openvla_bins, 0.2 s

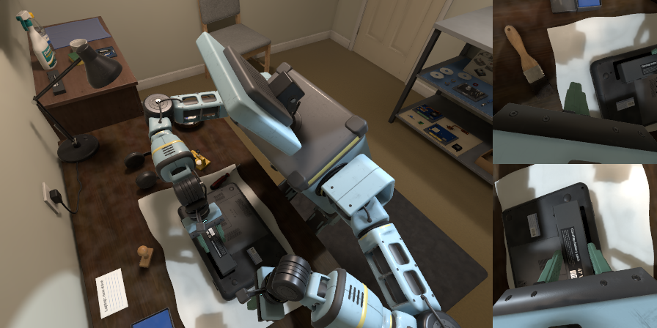R -101 250 899, 30 84 46, -85 45 -28, 49. L 16 368 742, -38 62 68, -7 -76 65, 0. Base. Camera 923, 2 -66 -75

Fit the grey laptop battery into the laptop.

124 133 129 130 134 122 83 128 128 128 128 128 128 0 128 128 128
